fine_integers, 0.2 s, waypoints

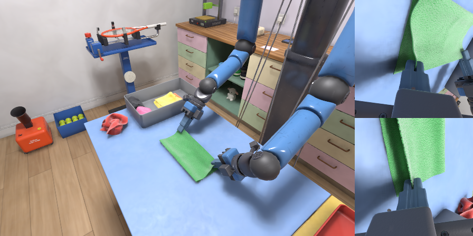R 483 -143 29, 69 6 -72, 72 7 69, 2. L 487 89 29, 1 -73 -68, 11 -68 73, 2. Base. Camera 850 402 607, -42 -66 -62, -83 56 -3
48295,-14321,2921,17017,18642,7387,188,48701,8865,2858,23190,1375,-398,187,0,0,0

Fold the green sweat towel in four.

48288,-14323,2592,16919,18522,7546,0,48601,8840,2553,23223,1142,-311,0,-5,-4,1
